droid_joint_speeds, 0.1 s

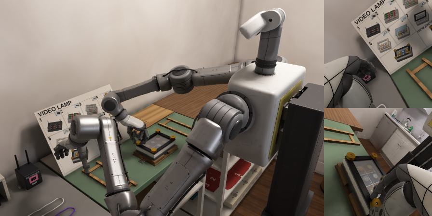R joints 86 -3 -95 27 -69 109 12, 560 91 76, -2 -1 -100, -84 -54 2, 14, tips 16 36 134, 27 65 135, 7 67 135, -12 46 60. L joints 9 46 6 128 42 -93 25, 542 439 162, 0 -1 -100, -100 0 0, 104, tips 7 24 126, 25 -126 126, 7 -126 127, -11 -127 123. Torso joints 796. Base. Camera -246 914 830, 56 -70 -45, -78 -63 1

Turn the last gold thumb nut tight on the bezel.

[-0.04, 0.07, 0.10, 0.05, 0.08, -0.07, 0.30, 1.00, 0.000, 0.000, 0.000, 0.000, 0.000, 0.000, 0.000, 0.000, 0.000, 0.000, 0.000, 0.000, -0.01, 0.00, 0.01, -0.01, 0.01, 0.01, -0.01, 0.00, 0.000, 0.000, 0.000, 0.000, 0.000, 0.000, 0.000, 0.000, 0.000, 0.000, 0.000, 0.000, 0.000, 0.000, 0.000, 0.00]
